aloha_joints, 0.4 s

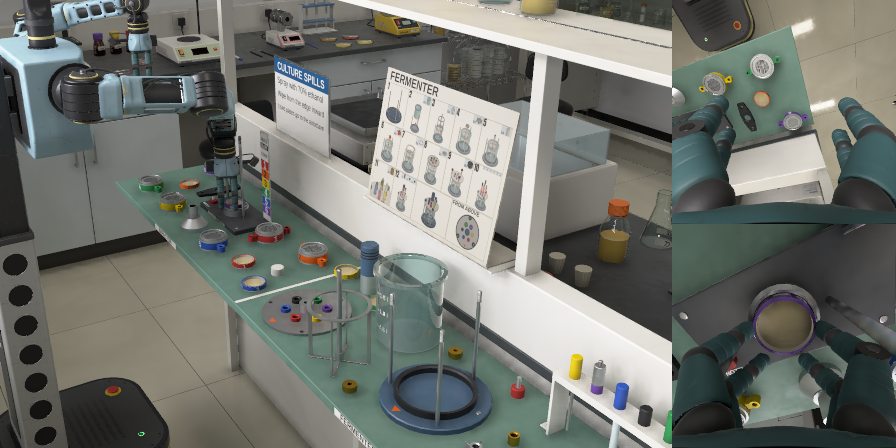R joints 88 11 -121 77 -85 59 -1, 482 -37 49, 0 0 -100, -40 -92 0, 53, tips 19 -34 131, 19 36 131, -19 23 130, -19 -23 130. L joints 122 78 -106 113 -79 101 105, 408 352 327, 0 0 -100, 34 94 0, 105, tips 19 60 131, 19 -61 131, -19 -61 131, -19 61 131. Torso joints 760. Base. Camera -403 -2007 925, 49 77 -41, 85 -53 0
[2.122, 1.363, -1.855, 1.970, -1.372, 1.759, 1.837, 0.94, 0.019, 0.060, 0.131, 0.019, -0.061, 0.131, -0.019, -0.061, 0.131, -0.019, 0.061, 0.131, 1.529, 0.192, -2.105, 1.340, -1.486, 1.032, -0.025, 0.47, 0.019, -0.034, 0.131, 0.019, 0.036, 0.131, -0.019, 0.023, 0.130, -0.019, -0.023, 0.130, 0.760, 0.000, 0.000, 0.000]

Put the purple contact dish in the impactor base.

[1.969, 1.233, -1.914, 1.833, -1.445, 1.551, 1.869, 0.67, 0.019, 0.043, 0.131, 0.019, -0.039, 0.132, -0.019, -0.039, 0.132, -0.019, 0.039, 0.132, 1.531, 0.193, -2.102, 1.339, -1.480, 1.038, -0.031, 0.63, 0.019, -0.044, 0.131, 0.019, 0.046, 0.131, -0.019, 0.039, 0.131, -0.019, -0.039, 0.131, 0.760, 0.000, 0.000, 0.000]
